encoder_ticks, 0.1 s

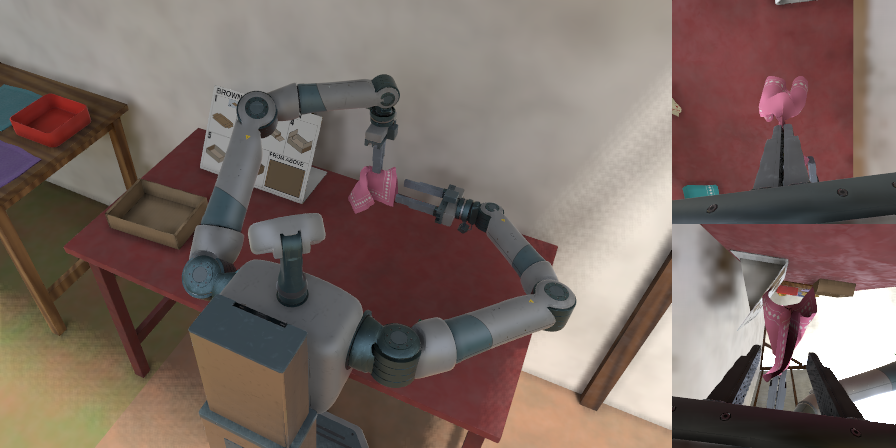R joints 83 45 -88 90 -2 46 -94, 651 -43 1007, -3 100 0, -100 -3 0, 65. L joints 125 13 -109 73 125 -91 147, 647 45 1066, 0 0 -100, 100 4 0, 2. Torso joints 549. Base. Camera -619 -412 2158, 64 30 -70, 44 -90 2
2994,2557,1046,3075,2027,2572,976,65,3467,2195,810,2878,3466,1010,3719,2,549,0,0,2048

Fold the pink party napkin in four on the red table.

2999,2530,1039,3085,2033,2535,973,62,3468,2194,811,2876,3467,1008,3719,0,547,0,0,2048
